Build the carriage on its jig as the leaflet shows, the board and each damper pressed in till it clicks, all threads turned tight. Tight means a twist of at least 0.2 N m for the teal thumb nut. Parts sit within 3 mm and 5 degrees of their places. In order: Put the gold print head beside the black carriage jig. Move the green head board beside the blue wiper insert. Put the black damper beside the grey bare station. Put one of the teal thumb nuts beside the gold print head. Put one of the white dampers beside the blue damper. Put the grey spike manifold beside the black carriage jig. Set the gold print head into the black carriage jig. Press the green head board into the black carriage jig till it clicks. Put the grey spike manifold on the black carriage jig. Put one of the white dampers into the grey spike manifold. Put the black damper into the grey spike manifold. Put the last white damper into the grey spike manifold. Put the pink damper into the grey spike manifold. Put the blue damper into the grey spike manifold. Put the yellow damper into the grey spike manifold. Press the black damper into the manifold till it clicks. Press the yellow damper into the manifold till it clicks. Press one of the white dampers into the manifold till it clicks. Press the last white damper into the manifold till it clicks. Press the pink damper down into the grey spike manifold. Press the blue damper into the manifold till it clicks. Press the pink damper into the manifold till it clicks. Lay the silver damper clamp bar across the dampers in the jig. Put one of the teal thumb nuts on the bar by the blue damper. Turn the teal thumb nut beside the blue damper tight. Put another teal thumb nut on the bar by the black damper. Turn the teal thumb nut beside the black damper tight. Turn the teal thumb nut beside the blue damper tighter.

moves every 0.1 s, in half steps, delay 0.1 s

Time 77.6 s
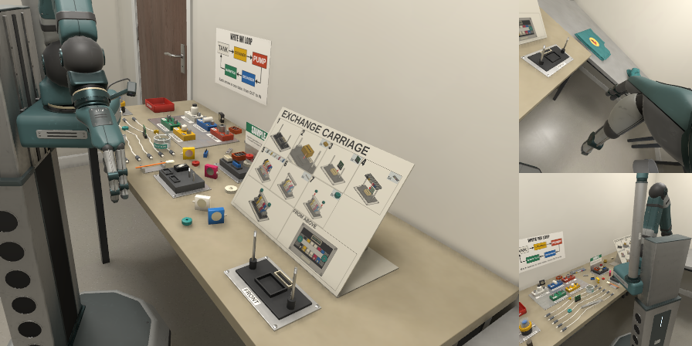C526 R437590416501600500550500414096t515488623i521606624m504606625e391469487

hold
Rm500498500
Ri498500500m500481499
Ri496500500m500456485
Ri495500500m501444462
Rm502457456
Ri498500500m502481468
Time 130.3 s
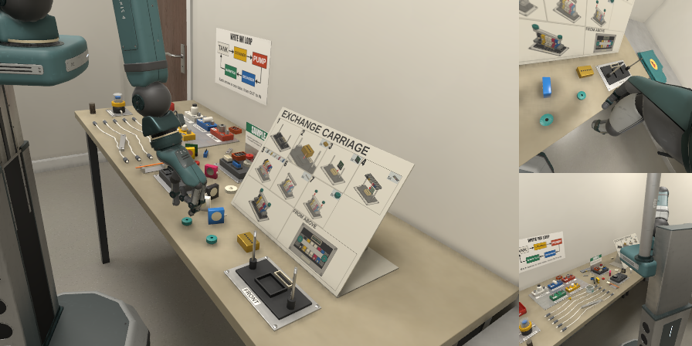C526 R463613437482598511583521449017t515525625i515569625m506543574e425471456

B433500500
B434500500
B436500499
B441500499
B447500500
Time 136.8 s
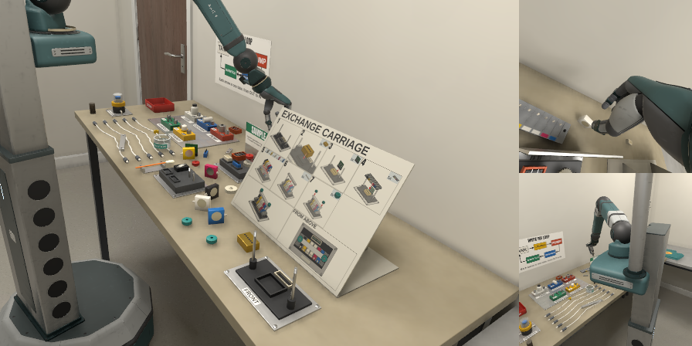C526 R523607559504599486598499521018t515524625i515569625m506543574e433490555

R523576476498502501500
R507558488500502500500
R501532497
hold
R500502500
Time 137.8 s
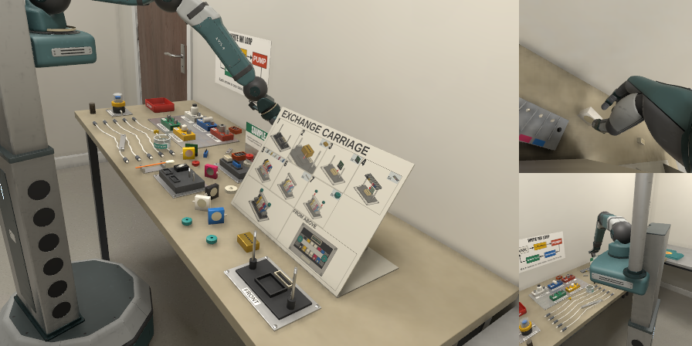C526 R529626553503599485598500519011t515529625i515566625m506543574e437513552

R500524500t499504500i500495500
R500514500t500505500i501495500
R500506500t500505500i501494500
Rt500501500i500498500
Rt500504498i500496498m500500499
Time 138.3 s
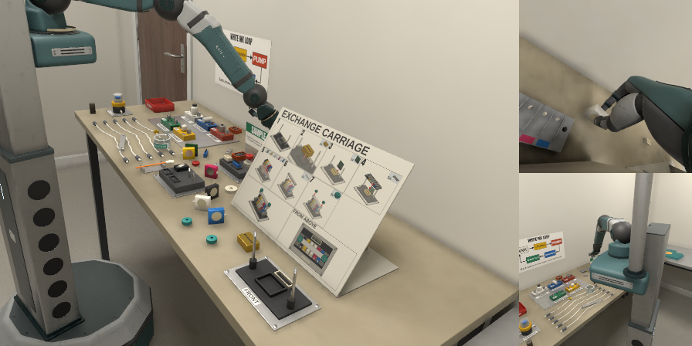C526 R529630553503599485598500519004t515533625i516560626m506543574e437516552

Rt501507497i501493497m500500497
R500502500i501494498
R500500500t501509498i501493498m500500497
R500490500i501492498m500500497
R500478500m500500497
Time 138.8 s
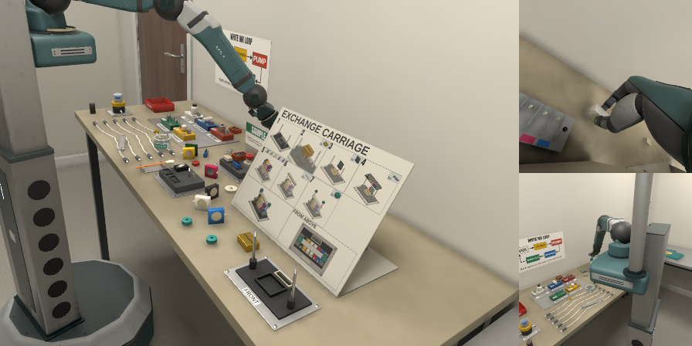C526 R529630553503599485598500519003t515534624i516559625m506543572e437516552

R500462500m500500497
R499444498
R496422493m500500497
R491404487499502498500
R482394476500504496500
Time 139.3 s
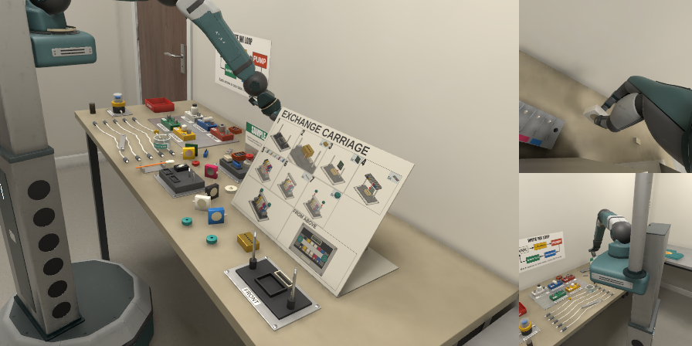C526 R529618553503599485598500519003t515534624i516559626m506544568e436504552

R472394461498506494500m500500497
R460404445500508493500
R449420431499512491500
R438440418499514491500m500501498
R431458411498516494500
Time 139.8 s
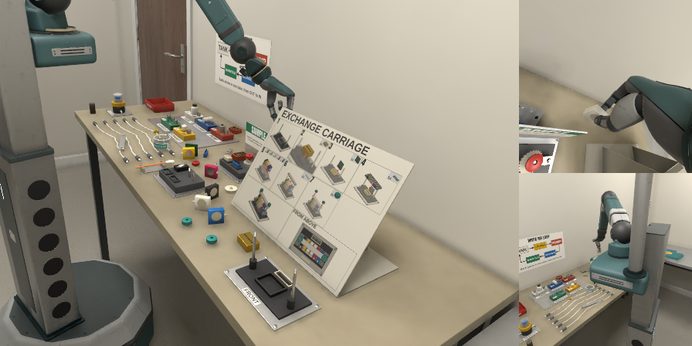C526 R520592541509598484599493512003t515534624i516559626m506544564e427477547

R430476405498518494500
R434490400498518497500
R437504395499520498500
R444514391500522500500
R455526389501522502500
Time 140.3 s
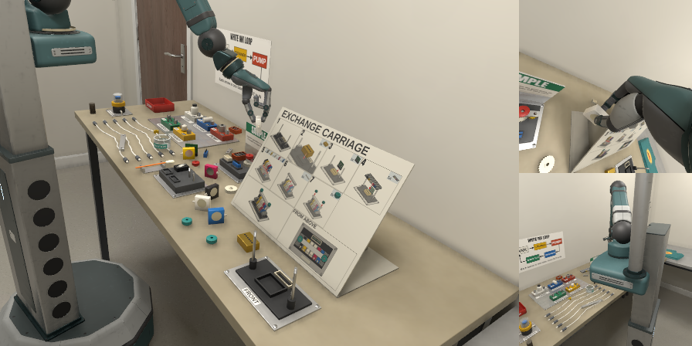C526 R502586516512598481599487496004t515534624i516559626m506545563e419465536

R464534385500522504500
R476540385502520506500
R486544385502520506500
R494550387504520507500
R501556390504518507500
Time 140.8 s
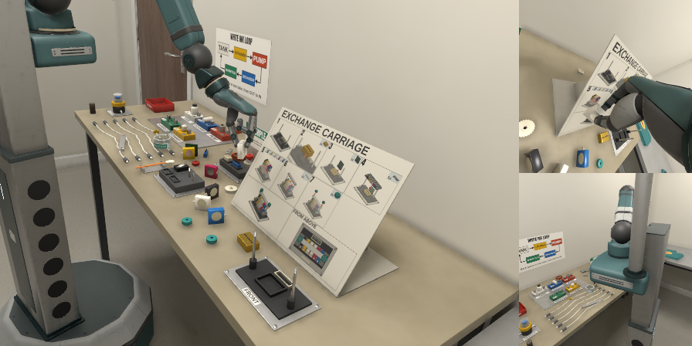C526 R494595487504598481597491476004t515534624i516559626m506545563e418473521

R505566397504516507500
R506574406504512507500
R506580427503510505500
R504584447502506503500
R503572472
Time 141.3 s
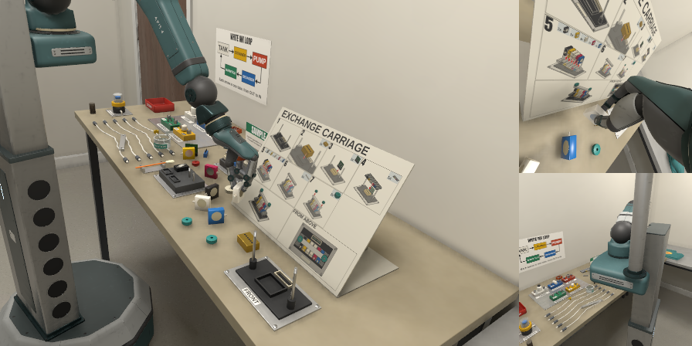C526 R495614461495599486593499462004t515534624i516559626m506545563e421495508

R501554487
R501528497499500498500
R498510501
hold
hold
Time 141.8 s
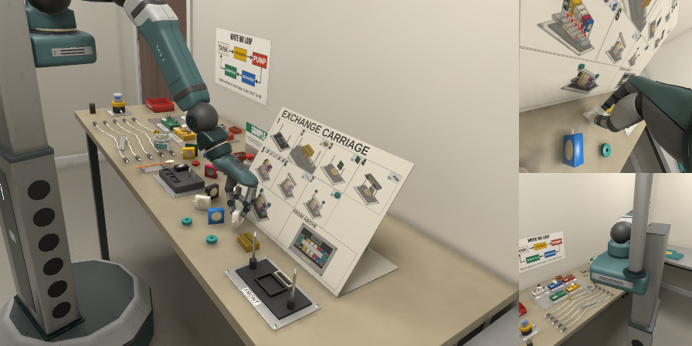C526 R495626458494599486592500461004t515534624i516559626m506545563e422507505

R500508500
R500518500501502497500
R500520500t501507498i501493498m500500501
R500512500500500500500
R500508500t501506498i501494498m500500502
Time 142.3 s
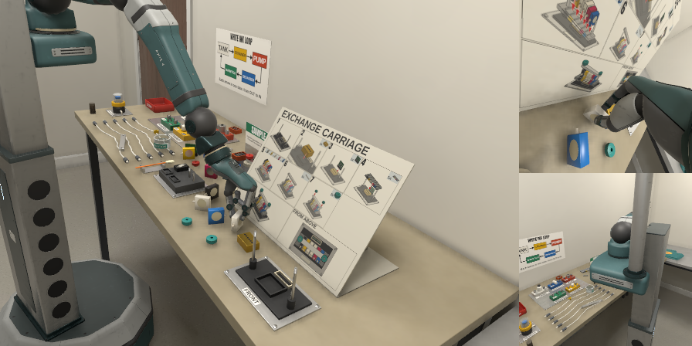C526 R495629458495599486592499460004t515534624i516559626m506545563e422510505

R500508500502502499500
R499504498507512496500
R499500498513518494500m500500501
R499502498509514496500
hold
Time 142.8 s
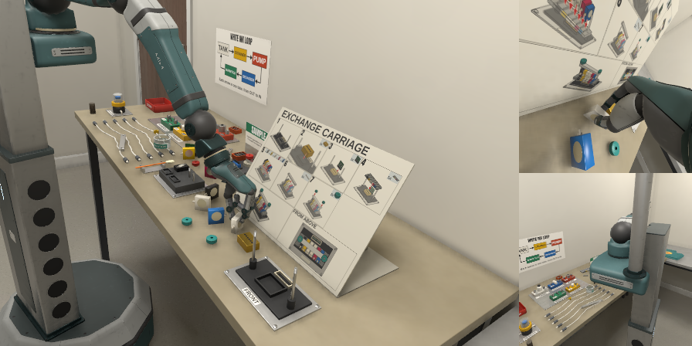C526 R495630457497600492589499454004t515534624i516559625m506545565e422511505

hold
R500500500t501505499i501496499
Rt500501500i500499500
R500498500t500499500i500501500
R500496500t500497500i499503500
R500490500t500495500i499505500
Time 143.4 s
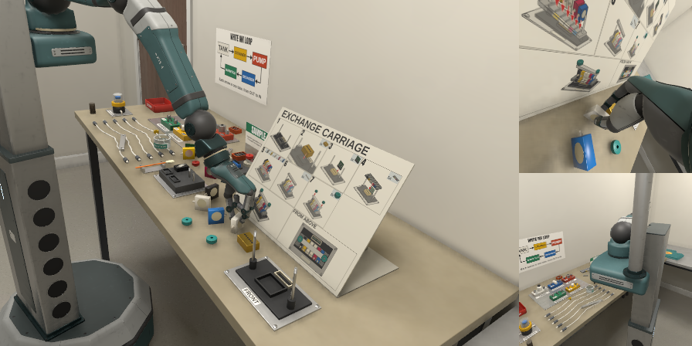C526 R495630457497600493588499452006t515532624i516561626m506545565e422511504

R499482503t500489500i499511500m500499503
R492470510498496501500t501492500i500509500m500499504
R484458520494488506500t500495500i500505500m500500503
R464458544490474514500m500500502
R444464569484460520500m500500502
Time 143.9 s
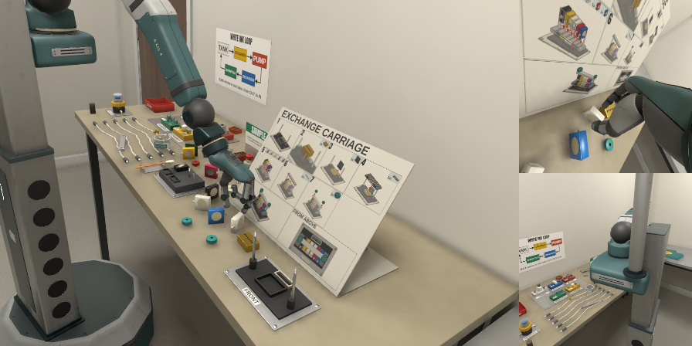C526 R491622462493599488592502461020t515523624i515571626m506544569e421499506

R433472584482452524500m500500502
R427478590481446526500m500500502
R423484592482444528500m500500502
R423488595482444528500m500500502
R421490596485442529500m500500502
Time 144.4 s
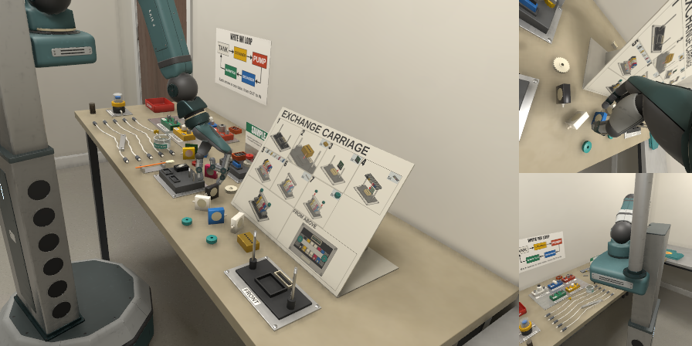C526 R471616485483592464598520506020t515523624i515571626m506544572e420480516

R421492596488442529500m500500502
R420494594491442530500m500500502
R420496594493442530500
R420498594494442532500
R420500594497440533500
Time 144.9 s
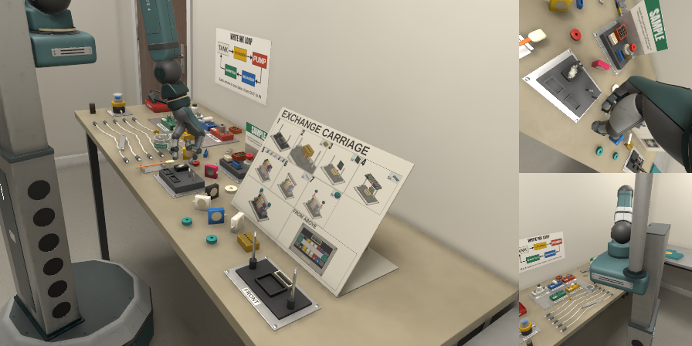C526 R449614509485583447572546551020t515523624i515571626m507543574e419470527

R420502594500440533500
R420504594501440535500
R420506594503440538500
R422508593504438540500
R422512593505436542500
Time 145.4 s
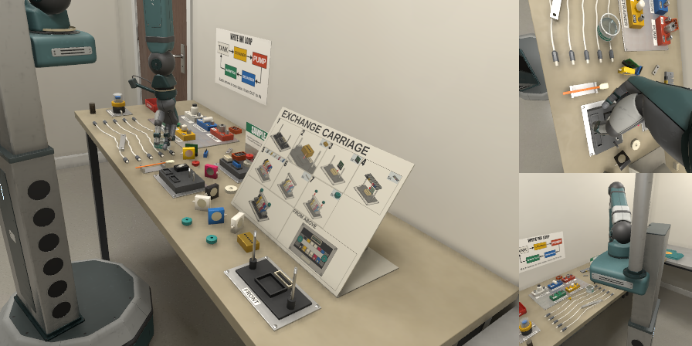C526 R430614531490580441523560577020t515523624i515571626m507543574e421467539

R421514591505434544500
R421514588504432547500
R424514585502430548500
R426518581500430548500
R430520576497430547500
